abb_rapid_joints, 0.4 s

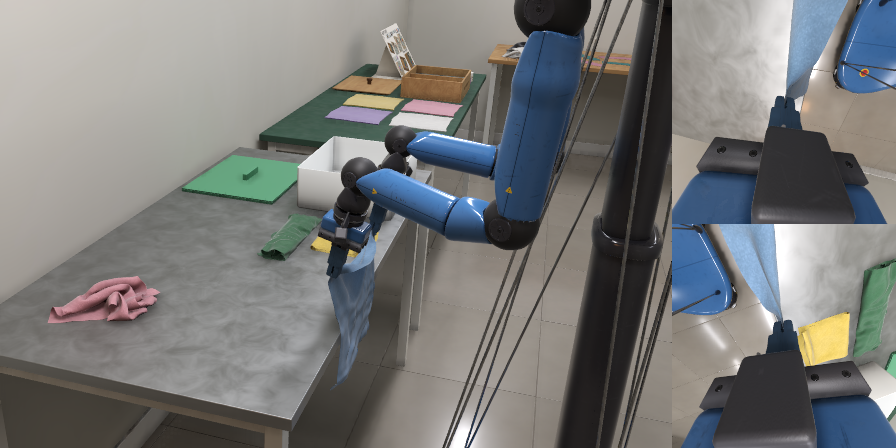R joints -8 -9 107 -1 -86 -78, 424 -171 934, 21 2 -98, 97 -8 21, 2. L joints -19 -3 102 -1 -86 -76, 444 96 935, 21 -4 -98, -97 7 -21, 2. Torso joints 842. Base. Camera 62 1422 1612, 26 -89 -38, -96 -29 4
T_ROB_R: MoveAbsJ [-8.0,-9.0,107.4,-0.8,-86.0,-77.7], vmax, fine, tool0;
T_ROB_R: g_MoveTo 2.4;
T_ROB_L: MoveAbsJ [-19.0,-3.2,101.8,-1.5,-86.3,-75.6], vmax, fine, tool0;
T_ROB_L: g_MoveTo 2.5;
Set_torso [842.4];
Set_base [0.0,0.0,0.0];

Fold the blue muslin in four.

T_ROB_R: MoveAbsJ [-6.7,-3.3,100.9,-0.6,-84.4,-76.9], vmax, fine, tool0;
T_ROB_R: g_MoveTo 5.6;
T_ROB_L: MoveAbsJ [-17.2,4.0,92.8,-1.3,-83.9,-79.3], vmax, fine, tool0;
T_ROB_L: g_MoveTo 5.6;
